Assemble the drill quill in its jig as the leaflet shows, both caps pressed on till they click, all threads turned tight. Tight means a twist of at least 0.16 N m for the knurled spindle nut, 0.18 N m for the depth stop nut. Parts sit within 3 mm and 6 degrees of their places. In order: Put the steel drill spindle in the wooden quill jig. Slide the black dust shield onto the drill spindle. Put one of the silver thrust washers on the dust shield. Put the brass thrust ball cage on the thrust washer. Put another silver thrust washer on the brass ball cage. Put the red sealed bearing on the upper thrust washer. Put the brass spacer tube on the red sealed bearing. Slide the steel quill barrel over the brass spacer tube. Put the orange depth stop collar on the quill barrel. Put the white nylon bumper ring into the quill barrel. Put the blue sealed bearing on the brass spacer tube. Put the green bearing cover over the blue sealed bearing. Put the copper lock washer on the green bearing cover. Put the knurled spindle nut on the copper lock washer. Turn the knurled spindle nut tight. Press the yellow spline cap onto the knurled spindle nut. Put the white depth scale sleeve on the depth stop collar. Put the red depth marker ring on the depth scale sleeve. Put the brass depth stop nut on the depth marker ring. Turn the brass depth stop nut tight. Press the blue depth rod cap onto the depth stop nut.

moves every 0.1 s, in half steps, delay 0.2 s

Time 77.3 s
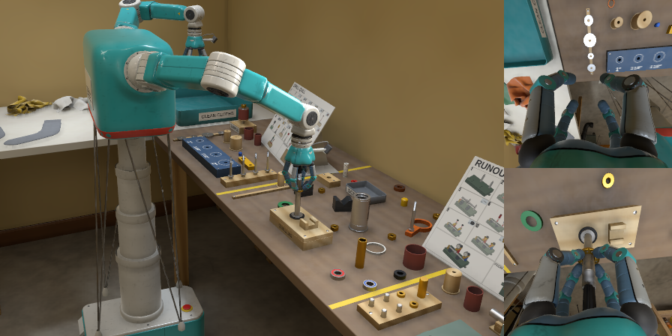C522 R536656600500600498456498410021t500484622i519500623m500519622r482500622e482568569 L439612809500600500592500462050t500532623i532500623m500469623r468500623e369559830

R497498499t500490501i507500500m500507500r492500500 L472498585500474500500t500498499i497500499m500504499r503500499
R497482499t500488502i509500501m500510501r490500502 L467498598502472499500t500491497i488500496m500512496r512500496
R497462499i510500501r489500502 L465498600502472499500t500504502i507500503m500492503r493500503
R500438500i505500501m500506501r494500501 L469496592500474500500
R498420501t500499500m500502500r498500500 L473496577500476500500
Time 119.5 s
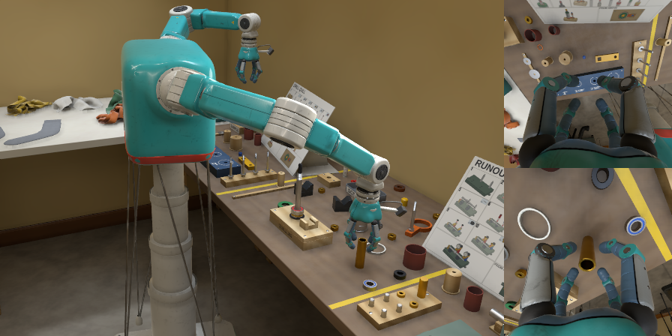C522 R576673549500600500412500452048t500469623i530500623m500531623r469500623e521583519 L497613752500600499587500451040t500527623i527500623m500474623r473500623e430561781

Rt500505500i495500500m500496500
Rt500505500i495500500m500496500r505500500
Rt500505500i495500500m500496500r505500500
Rt500505500i495500500m500496500r505500500
Rt500505500i495500500m500496500r505500500
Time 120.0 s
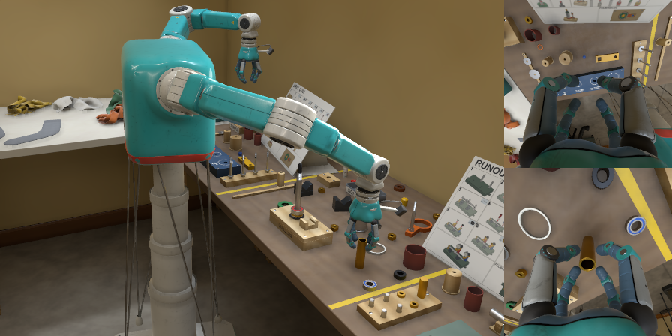C522 R576673549500600500412500452037t500475623i525500623m500526623r474500623e521583519 L497613752500600499587500451040t500527623i527500623m500474623r473500623e430561781

Rt500505500i495500500m500496500r505500500
Rt500505500i495500500m500496500r505500500
Rt500505500i495500500m500496500r505500500
Rt500505500i495500500m500495500r505500500
Rt500500499i500500499m500495500r501500500
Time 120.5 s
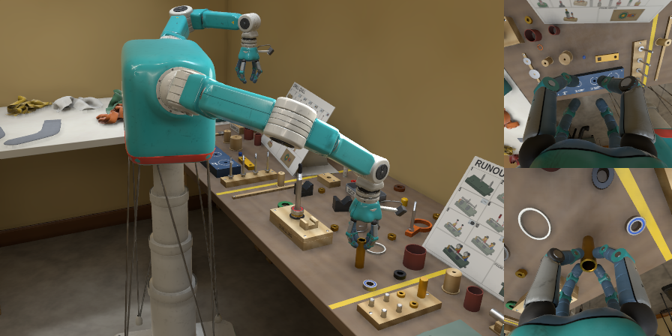C522 R576673549500600500412500452023t500484623i518500623m500520623r482500623e521583519 L497613752500600499587500451040t500527623i527500623m500474623r473500623e430561781

Rt500504498i493500497m500495498r506500497
Rt500511494i484500491m500486492r516500491
Rt500518490i475500485m500478486r524500485
Rt500518489i474500484m500476485r525500484
Ri475500485
